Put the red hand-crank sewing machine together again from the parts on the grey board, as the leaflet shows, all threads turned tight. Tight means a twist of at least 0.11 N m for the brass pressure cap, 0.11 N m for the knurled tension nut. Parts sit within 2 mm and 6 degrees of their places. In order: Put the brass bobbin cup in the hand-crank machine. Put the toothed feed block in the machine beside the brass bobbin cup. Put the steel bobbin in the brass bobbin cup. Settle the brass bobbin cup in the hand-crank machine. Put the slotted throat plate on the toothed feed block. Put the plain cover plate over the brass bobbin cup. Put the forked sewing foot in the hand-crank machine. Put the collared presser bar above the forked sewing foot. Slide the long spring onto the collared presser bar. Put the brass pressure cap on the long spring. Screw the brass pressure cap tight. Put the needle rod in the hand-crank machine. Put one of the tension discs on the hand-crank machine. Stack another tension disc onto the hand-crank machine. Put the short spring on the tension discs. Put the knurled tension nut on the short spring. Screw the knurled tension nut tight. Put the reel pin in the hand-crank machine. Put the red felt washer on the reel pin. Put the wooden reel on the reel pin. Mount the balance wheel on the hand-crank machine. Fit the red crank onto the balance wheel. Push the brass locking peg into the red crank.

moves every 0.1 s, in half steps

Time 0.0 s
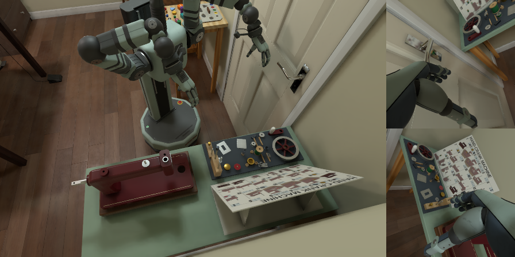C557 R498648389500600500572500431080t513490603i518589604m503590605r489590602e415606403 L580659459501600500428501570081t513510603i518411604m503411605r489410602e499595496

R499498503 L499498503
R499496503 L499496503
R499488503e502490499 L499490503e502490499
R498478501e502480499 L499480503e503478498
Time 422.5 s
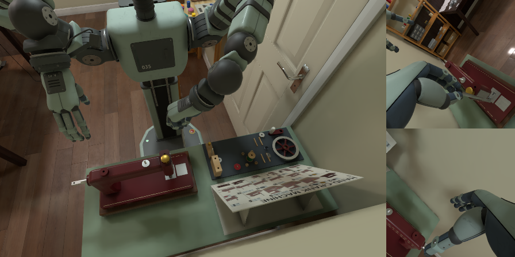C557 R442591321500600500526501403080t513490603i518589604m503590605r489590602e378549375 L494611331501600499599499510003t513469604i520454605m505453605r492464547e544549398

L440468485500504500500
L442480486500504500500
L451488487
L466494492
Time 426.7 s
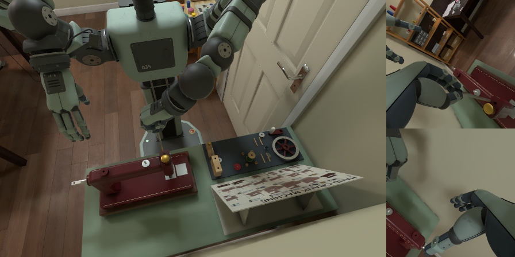C557 R442591321500600500526501403080t513490603i518589604m503590605r489590602e378549375 L479610327496600496600504508003t513469604i520455605m505453605r492464547e538551391

L501500502
L504500502
hold
L503500505
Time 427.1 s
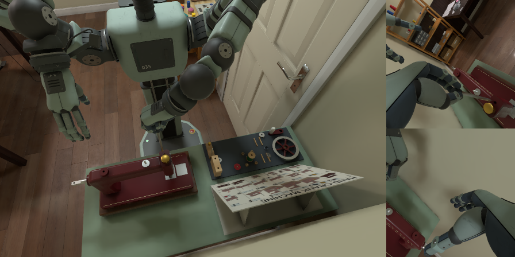C557 R442591321500600500526501403080t513490603i518589604m503590605r489590602e378549375 L479610326496600497600504507003t513469604i520455605m505453605r492464547e539551391

hold
L502500506
L499500506
L498500504
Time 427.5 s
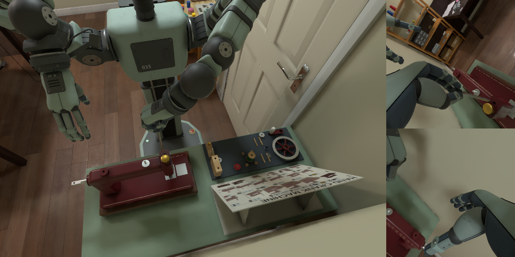C557 R442591321500600500526501403080t513490603i518589604m503590605r489590602e378549375 L479610327496600496600504507003t513469604i520455605m505453605r492464547e539551392

hold
L500498500
hold
L501500502
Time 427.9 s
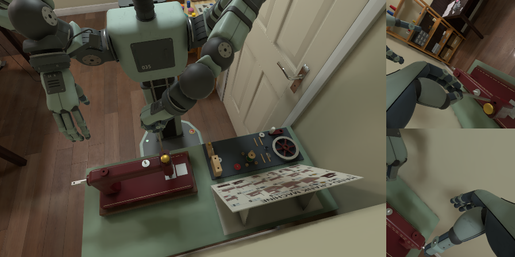C557 R442591321500600500526501403080t513490603i518589604m503590605r489590602e378549375 L479610327496600496600504507003t513469604i520455605m505453605r492464547e538551391

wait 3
L504500502498500501500t499489497m500507497r500499500
L504500502499500503500
L503500505
L502500506
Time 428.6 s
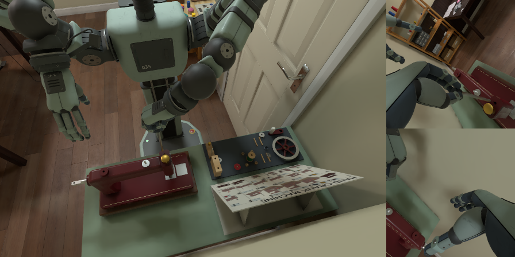C557 R442591321500600500526501403080t513490603i518589604m503590605r489590602e378549375 L480610327495600496600505507003t512469605i520455605m505453605r491463547e539551392

L499500506
L495498503
L494500502
L497500499
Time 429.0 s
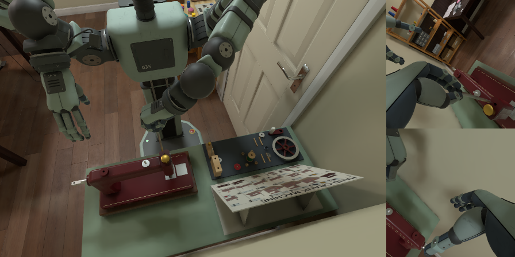C557 R442591321500600500526501403080t513490603i518589604m503590605r489590602e378549375 L479610327495600496600505507003t512469605i520455605m505452605r491463547e539551392

L501500497
L503500498
L504500499
L507500503
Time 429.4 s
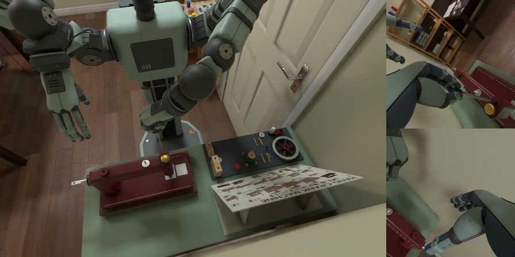C557 R442591321500600500526501403080t513490603i518589604m503590605r489590602e378549375 L479610326495600496600505507003t512469605i520455605m505452605r491463547e539552391

L506500506
L504498507
L500500507
L497500507t501489496
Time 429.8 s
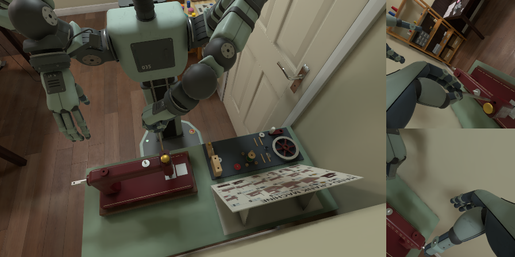C557 R442591321500600500526501403080t513490603i518589604m503590605r489590602e378549375 L480610327495600496600505507003t512469605i520455605m505452605r491463547e539551392

L496498505
hold
L500500500
hold
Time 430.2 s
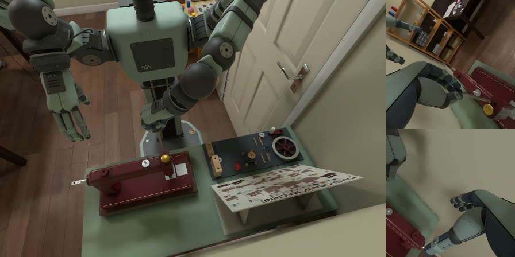C557 R442591321500600500526501403080t513490603i518589604m503590605r489590602e378549375 L479610327495600496600505507003t512469604i520454605m505452605r491463547e539551392

L501500502
L501500502
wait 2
L501490502
L501480502499500498500
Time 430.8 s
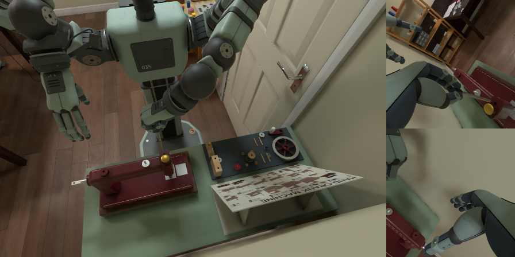C557 R442591321500600500526501403080t513490603i518589604m503590605r489590602e378549375 L479610327495600496600505508003t513469604i520454605m505452605r491463547e539551391

L501484504
L501492504
hold
hold
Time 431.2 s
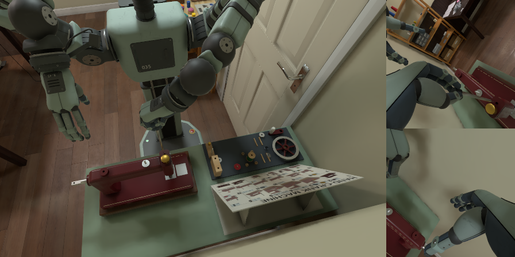C557 R442591321500600500526501403080t513490603i518589604m503590605r489590602e378549375 L479608327496600496600504507003t513469604i520454605m505452605r491463547e539551392

hold
hold
hold
L502500503
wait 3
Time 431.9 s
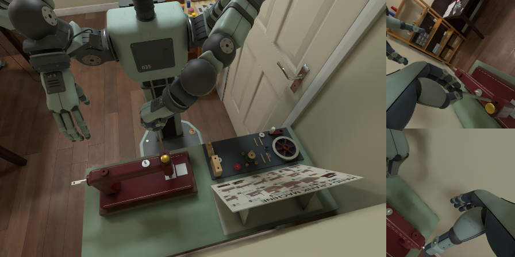C557 R442591321500600500526501403080t513490603i518589604m503590605r489590602e378549375 L480608327496600496600504507003t513469604i520454605m505452605r491463547e539551392

L499502503
L498506504499500498500
L498508504
L501506504
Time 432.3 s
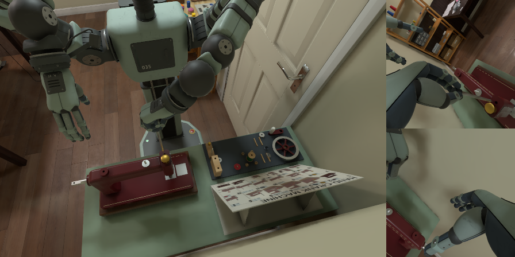C557 R442591321500600501526501403080t513490603i518589604m503590605r489590602e378549375 L479609327497600495600504507003t513469604i520454605m505452605r491463547e538551392

L501506504
hold
L501504502
L501504502
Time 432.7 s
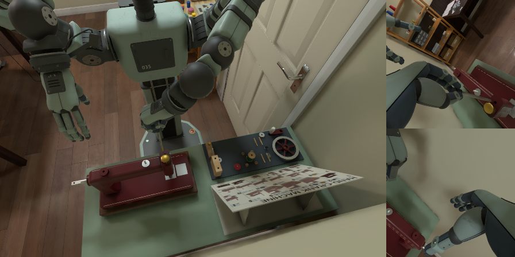C557 R442591321500600500526501403080t513490603i518589604m503590605r489590602e378549375 L479610327497600496600504507003t513469604i520454605m505452605r491463547e538551392

L501506504
L501508504
L501508502
L501510502
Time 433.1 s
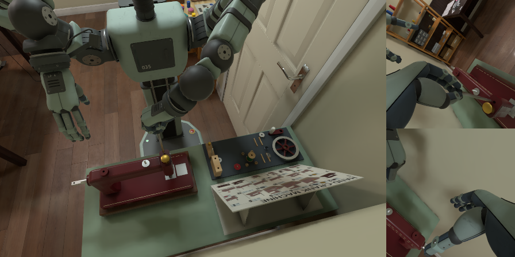C557 R442591321500600500526501403080t513490603i518589604m503590605r489590602e378549375 L479612327497600496600504507003t513469604i520454605m505452605r491463547e538551391

L502510503
L501510504
L499508503
L499506503
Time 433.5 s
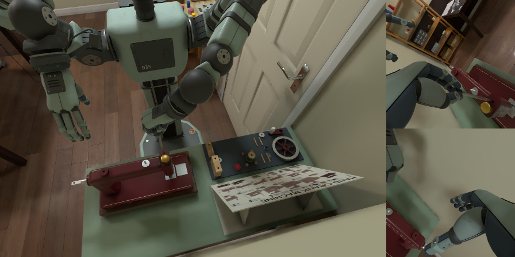C557 R442591321500600501526501403080t513490603i518589604m503590605r489590602e378549375 L479615327497600496600504507003t513469604i520454605m505452605r491463547e538552391

L502504503
L502504503
hold
L499502503
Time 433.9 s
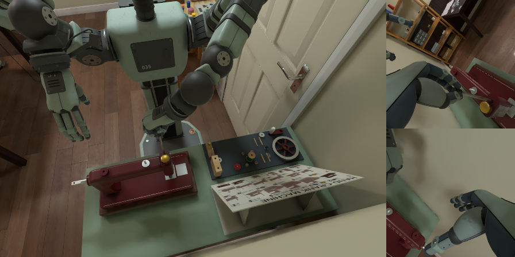C557 R442591321500600500526501403080t513490603i518589604m503590605r489590602e378549375 L479616327497600496600504507003t513469604i520454605m505452605r491463547e538552390

L499504503
L501506504
L502506503
L501506502
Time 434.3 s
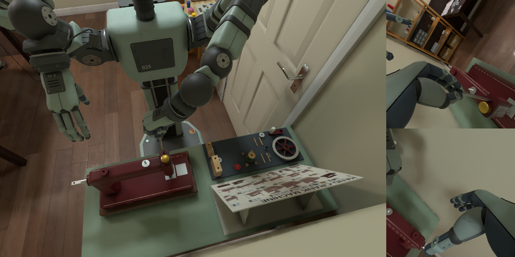C557 R442591321500600500526501403080t513490603i518589604m503590605r489590602e378549375 L479617327497600496600504507003t513469604i520454605m505452605r491463547e538552390

L499506503
L501506504
hold
hold
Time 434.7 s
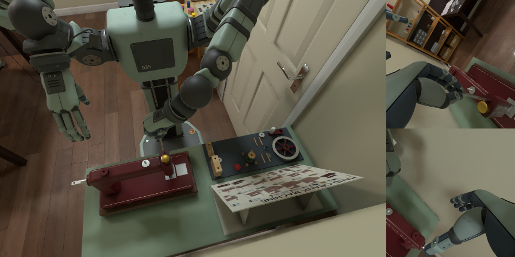C557 R442591321500600501526501403080t513490603i518589604m503590605r489590602e378549375 L479619327497600496600504507003t513469604i520454605m505452605r491463547e538552390

hold
L501512502
L501526502
L501534502
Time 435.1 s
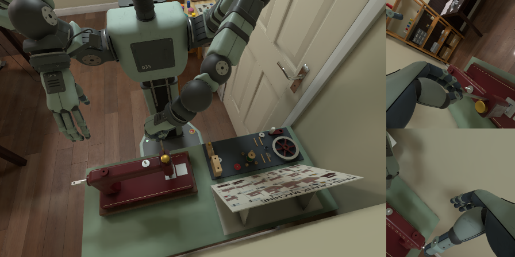C557 R442591321500600500526500403080t513490603i518589604m503590605r489590602e378549375 L479623327497600496600504507003t513469604i520454605m505452605r491463547e538553389

L501540502498500501500
L499542503
L501542504
L502542503
